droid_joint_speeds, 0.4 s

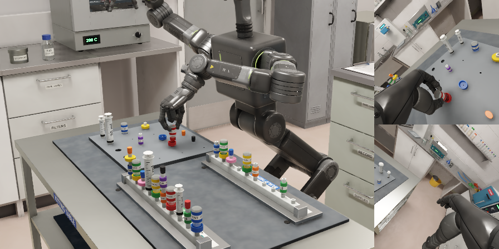R joints 147 65 -77 89 -84 115 -154, 370 -396 1272, 0 0 -100, 100 0 0, 96, tips 15 -12 123, 21 106 124, 4 106 125, -13 107 122, -28 104 102. L joints 104 58 -89 126 63 -77 67, 468 188 943, 2 -1 -100, -100 9 -2, 15, tips 15 -31 124, 23 -61 126, 5 -61 125, -10 -43 56, -22 -42 51. Torso joints 215. Base. Camera 1241 1654 1534, -46 -82 -33, -87 50 -2

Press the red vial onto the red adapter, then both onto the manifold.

[0.00, 0.00, 0.00, 0.00, 0.00, 0.00, 0.00, 0.00, 0.000, 0.000, 0.000, 0.000, 0.000, 0.000, 0.000, 0.000, 0.000, 0.000, 0.000, 0.000, 0.000, 0.000, 0.000, -0.05, 0.00, -0.02, -0.02, -0.04, 0.04, 0.00, 0.99, 0.000, 0.000, 0.000, 0.000, 0.000, 0.000, 0.000, 0.000, 0.000, 0.000, 0.000, 0.000, 0.000, 0.000, 0.000, 0.000, 0.000, 0.000, 0.000]
